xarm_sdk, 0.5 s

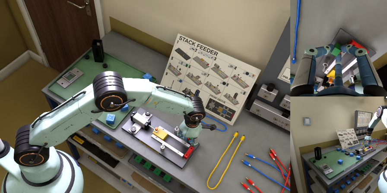R 448 -416 952, 7 0 -100, -100 1 -7, 17, tips 0 -22 146, 12 7 146, -13 7 146. Base. Camera -181 -621 2104, 49 35 -80, 57 -82 -1
arm.set_servo_cartesian([447.8, -415.9, 951.7, -176.2, -0.2, -90.3])
arm.set_gripper_position(104)
arm.move_thumb(0.0, -21.5, 145.8)
arm.move_index(12.4, 7.0, 145.9)
arm.move_middle(-12.7, 6.7, 145.8)
base.move(0.0, 0.0, 0.0)

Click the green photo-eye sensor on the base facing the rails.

arm.set_servo_cartesian([447.8, -414.9, 943.2, -176.1, -0.3, -90.4])
arm.set_gripper_position(12)
arm.move_thumb(0.0, -3.5, 137.3)
arm.move_index(2.8, -5.6, 138.4)
arm.move_middle(-2.6, -5.4, 138.2)
base.move(0.0, -0.1, 0.0)
